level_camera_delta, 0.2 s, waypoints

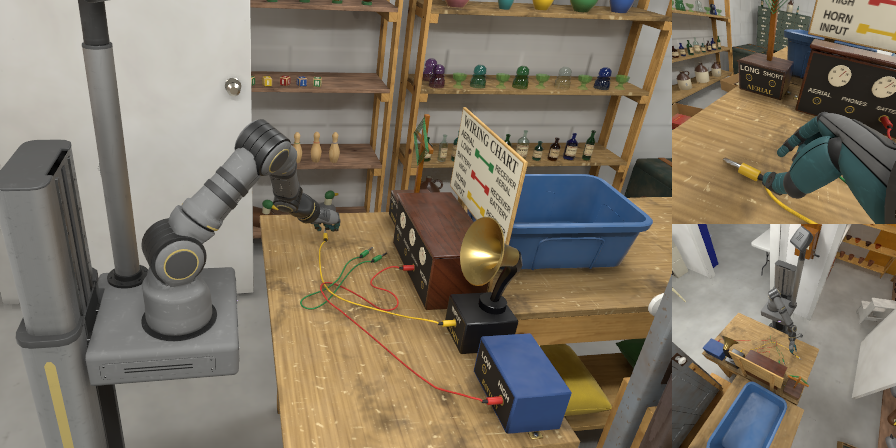R 18 790 1413, -3 83 55, 100 1 4, 13, tips 13 21 104, 13 58 105, 5 36 62. Base. Camera 847, 3 48 88, 100 -6 0

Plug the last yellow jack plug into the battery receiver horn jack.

R500520520500501499501t500500500i500500500m500500500 B500500500
